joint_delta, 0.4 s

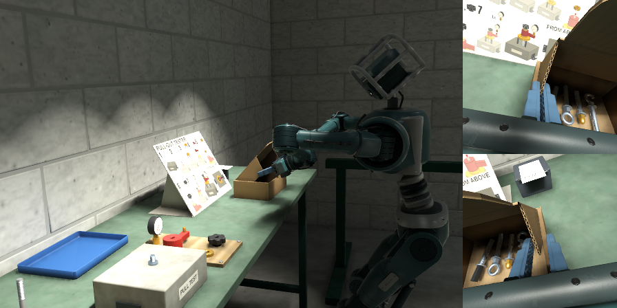R joints 91 42 -99 124 -151 80 93, 524 -129 113, 83 0 -56, -1 -100 -2, 22. L joints 99 30 -114 125 -163 86 113, 518 90 112, 92 1 -38, 2 -100 3, 3. Torso joints 351. Base. Camera -93 1714 509, 41 -90 -18, -91 -41 -4

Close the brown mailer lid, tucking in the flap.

R519510518548528542500500 L499500500500498503503502 B500500500
